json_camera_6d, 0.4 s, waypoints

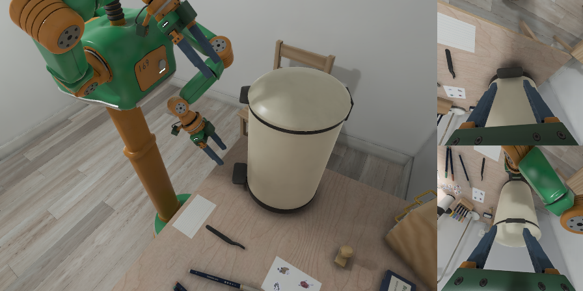R -17 -190 566, 61 64 46, 27 -71 65, 58. L 9 29 818, 55 62 55, 15 -73 67, 58. Camera 757, -7 -68 -73
{"right": {"position": [-0.017, -0.190, 0.566], "rotation": [-0.743, 0.276, 0.610, 0.267, -0.714, 0.648], "gripper": 0.058}, "left": {"position": [0.009, 0.029, 0.818], "rotation": [-0.818, 0.284, 0.500, 0.155, -0.729, 0.667], "gripper": 0.058}}

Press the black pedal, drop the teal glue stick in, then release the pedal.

{"done": true}
